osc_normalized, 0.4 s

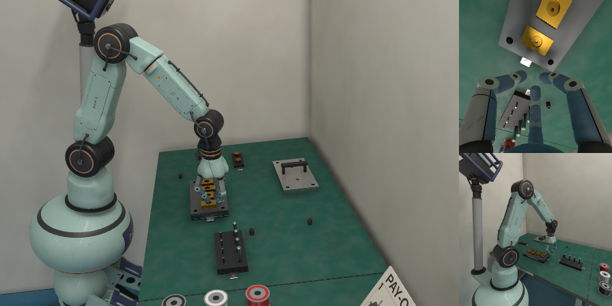R 346 -95 83, -1 2 -100, 100 -2 -1, 21, tips 0 -24 147, 14 8 147, -14 8 147. Base. Camera 369 -1341 817, 2 91 -42, 100 -6 -7

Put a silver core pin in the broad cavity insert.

[0.033, -0.540, 0.012, -0.012, -0.014, -0.050, 0.87, 0.000, 0.034, -0.013, -0.035, -0.020, -0.020, 0.034, -0.023, -0.022, 0.000, 0.000, 0.000]
